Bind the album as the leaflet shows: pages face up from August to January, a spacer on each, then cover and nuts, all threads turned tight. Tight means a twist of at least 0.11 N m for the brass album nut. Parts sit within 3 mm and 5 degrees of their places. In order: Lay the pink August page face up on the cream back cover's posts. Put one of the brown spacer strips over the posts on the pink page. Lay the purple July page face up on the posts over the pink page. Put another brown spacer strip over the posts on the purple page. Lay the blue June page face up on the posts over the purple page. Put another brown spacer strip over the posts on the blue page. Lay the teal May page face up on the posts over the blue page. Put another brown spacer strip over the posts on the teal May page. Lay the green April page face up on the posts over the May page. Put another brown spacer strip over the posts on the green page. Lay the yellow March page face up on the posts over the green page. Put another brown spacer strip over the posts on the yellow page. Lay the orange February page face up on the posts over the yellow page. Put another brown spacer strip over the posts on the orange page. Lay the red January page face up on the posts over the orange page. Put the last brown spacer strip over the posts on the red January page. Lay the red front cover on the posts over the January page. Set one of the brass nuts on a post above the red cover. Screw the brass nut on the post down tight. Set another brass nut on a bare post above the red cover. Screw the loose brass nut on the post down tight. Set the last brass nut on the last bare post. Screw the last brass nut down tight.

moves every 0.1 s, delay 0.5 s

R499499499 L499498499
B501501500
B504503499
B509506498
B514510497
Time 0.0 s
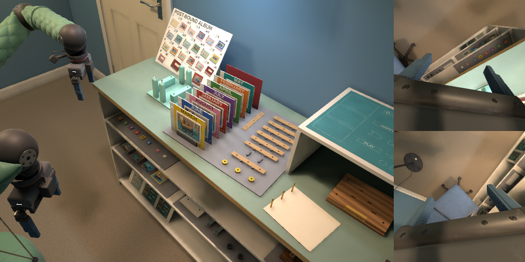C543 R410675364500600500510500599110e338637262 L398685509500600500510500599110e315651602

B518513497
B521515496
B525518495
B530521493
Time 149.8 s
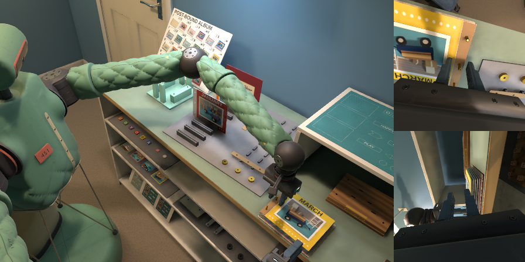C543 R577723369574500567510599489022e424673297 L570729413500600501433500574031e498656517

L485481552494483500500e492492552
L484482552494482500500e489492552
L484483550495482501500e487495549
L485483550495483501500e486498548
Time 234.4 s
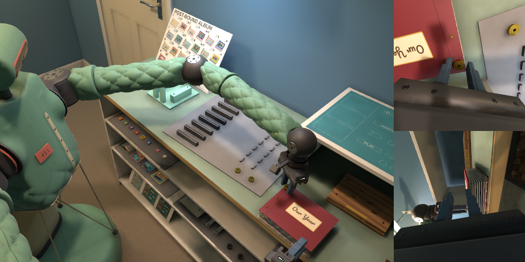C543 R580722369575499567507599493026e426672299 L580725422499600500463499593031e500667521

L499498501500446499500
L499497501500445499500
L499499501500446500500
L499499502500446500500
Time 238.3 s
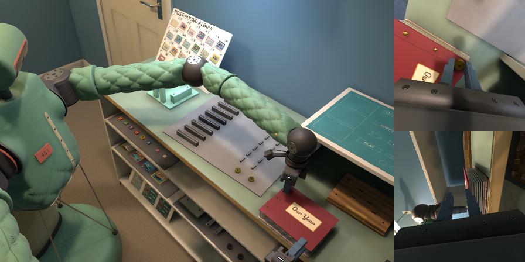C543 R580722369575499567507599493026e426672299 L580725422500600501554500584030e500668521

L499498501500449499500
L499499501500447499500e500501489
L499499501500445499500
L499498501499445500500
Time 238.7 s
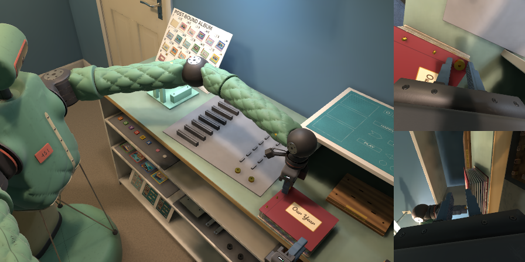C543 R580722369575499567507599493026e426672299 L580725422500600501553500585031e500669521

L499497501499445500500
L499498502500446500500
L499498501500446500500e500500487
L499499501500446499500
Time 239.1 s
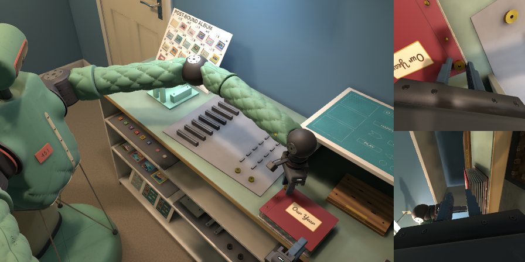C543 R580722369574499567507599493026e426672299 L580725422500600501484499599031e500667521

L499498501500446499500
L499498501500446500500
L499498501500446500500
L499498501500446499500
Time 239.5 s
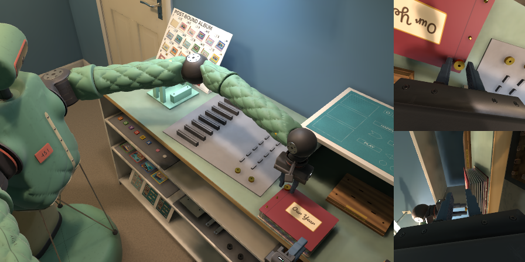C543 R580722369574499567507599493026e426672299 L580725422499600500418499558031e500665521

L499499502500445499500e500499488
L499498502500449500500
L499498501500468500500
L499498501500487500500
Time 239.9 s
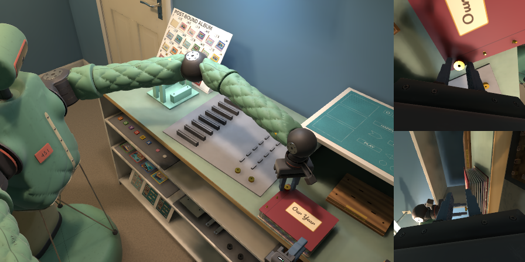C543 R580722369575499567507599493026e426672299 L580725422500600500401500483031e499663521

hold
L499498501500500500469
hold
hold
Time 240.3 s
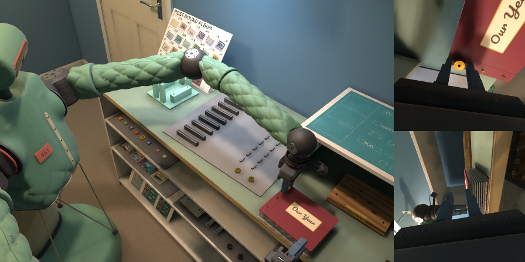C543 R580722369574499567507599493026e426671299 L580725422500600501438500421031e498659520

hold
hold
hold
hold
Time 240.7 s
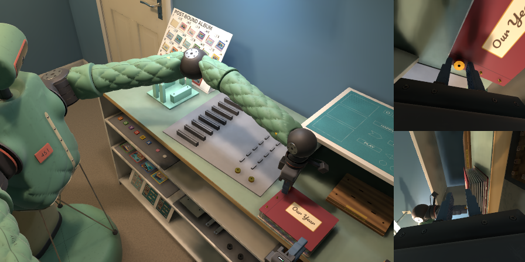C543 R580722369574499567507599493026e426672299 L580725422500600501442500418030e498659520

L499498502499522500500
L499498502499544500500
L499498502500553500500
L499498501500553500500
L499498501500554500500e503513488
L499498501500555500500
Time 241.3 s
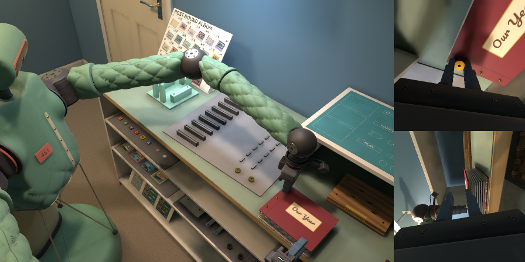C543 R580722369574499567507599493026e426672299 L580725422500600501442500419020e498659520

L499498501500554501500
L499498501500554501500
L499498501500554501500
L498498501500553501500
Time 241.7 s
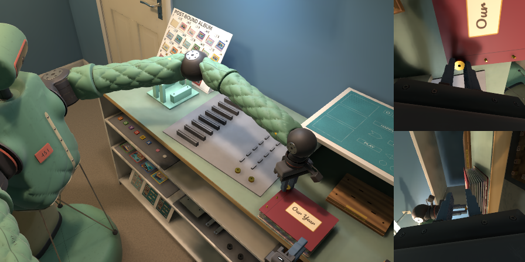C543 R580722369575499567507599493026e426672299 L580725422500600500404500474020e499662521

L498498501500555501500e502512488
L498498501500555501500
L499498501500554501500
L499498501500554501500
